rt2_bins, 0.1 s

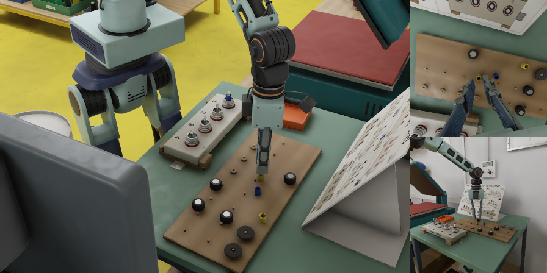R 635 -28 68, -1 0 -100, 74 -67 0, 22. Base. Camera 1208 -640 771, -62 49 -61, 63 78 -1

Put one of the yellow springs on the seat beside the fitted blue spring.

0 128 128 128 128 128 128 214 128 128 128
